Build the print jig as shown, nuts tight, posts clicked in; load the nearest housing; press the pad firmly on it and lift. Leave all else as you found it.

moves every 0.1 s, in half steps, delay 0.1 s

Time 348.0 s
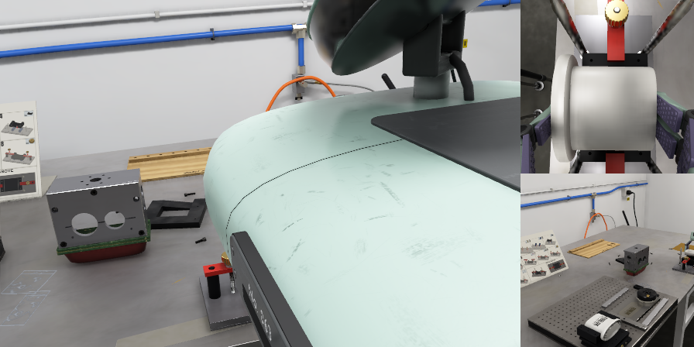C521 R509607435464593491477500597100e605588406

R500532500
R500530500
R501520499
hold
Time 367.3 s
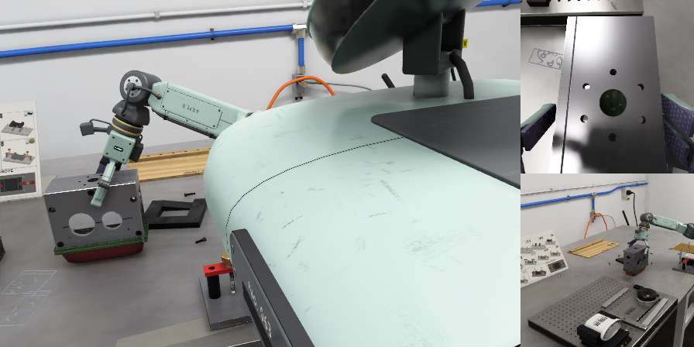C521 R406593481452587488480503598114e510569445

R514430504
R521416505
R525410504
R524418506
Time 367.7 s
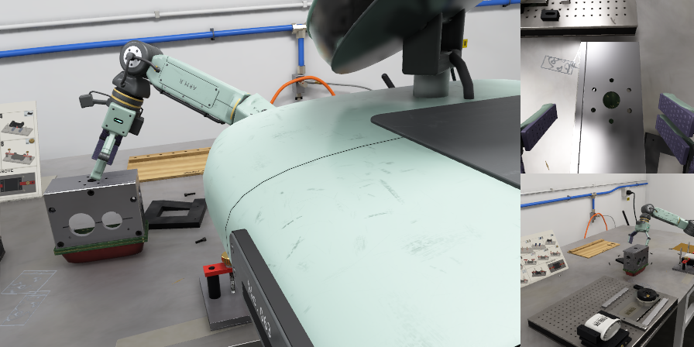C521 R409578482452587488480503598114e506562442

R515450505
hold
R500500500
hold
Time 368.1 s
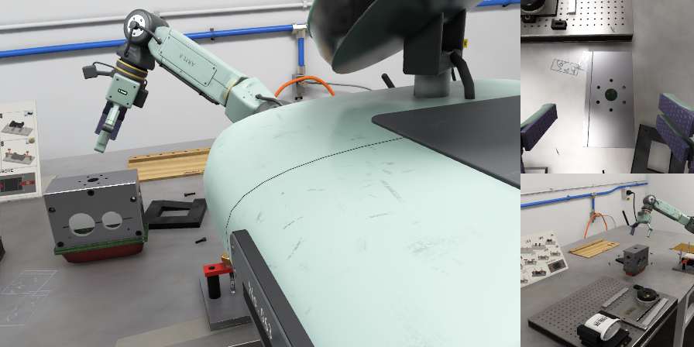C521 R413566483452587488480503598114e502556438

hold
hold
hold
hold
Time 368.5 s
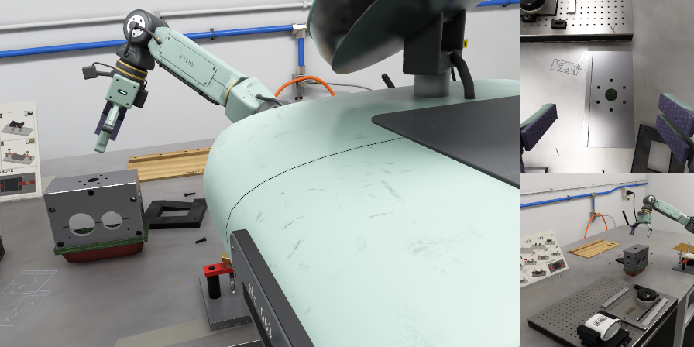C521 R413566483452587488480503598114e502556438

hold
hold
hold
hold
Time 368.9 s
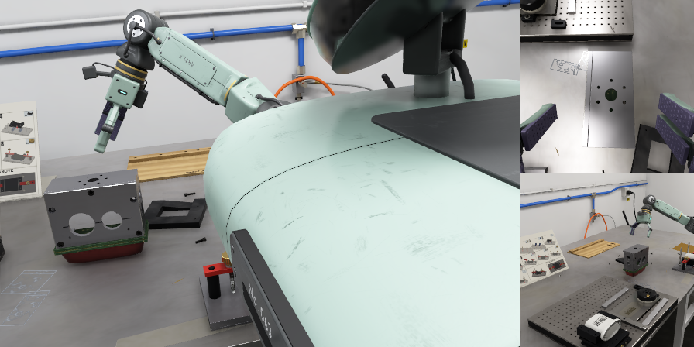C521 R413567483452587488480503598114e502556438

done
